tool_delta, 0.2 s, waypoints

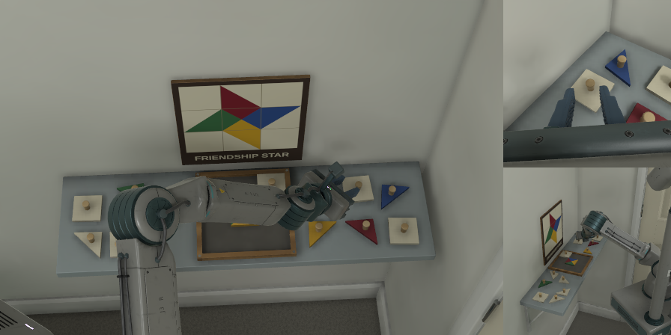R 210 1581 887, 57 61 56, 70 0 -71, 32. Camera 1641, 0 86 51, 100 0 0

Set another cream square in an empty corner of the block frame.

R500505504498500502500
